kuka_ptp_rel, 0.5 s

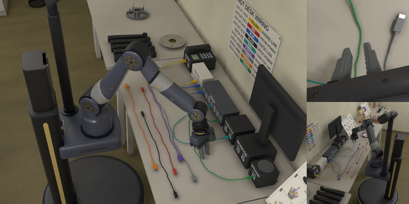R joints 37 40 81 -8 44 29, 484 -341 74, 16 -23 -96, -87 -49 -2, 23. Torso joints 383. Base. Camera -38 -1305 1280, 21 73 -65, 96 -26 2

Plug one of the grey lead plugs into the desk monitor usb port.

PTP_REL {A1 5.95, A2 2.08, A3 0.05, A4 -5.67, A5 2.18, A6 24.14}
